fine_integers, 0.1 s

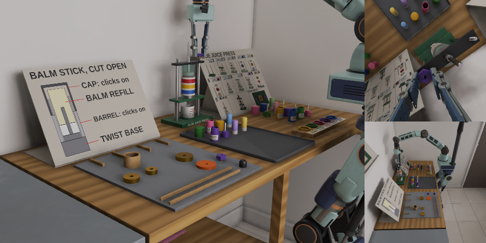R 656 135 282, 0 0 -100, 39 92 0, 27. Base. Camera -426 1430 441, 65 -72 -26, -74 -67 1
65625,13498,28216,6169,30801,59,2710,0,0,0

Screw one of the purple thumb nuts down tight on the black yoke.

65615,13497,27694,6169,30805,60,2263,4,6,0
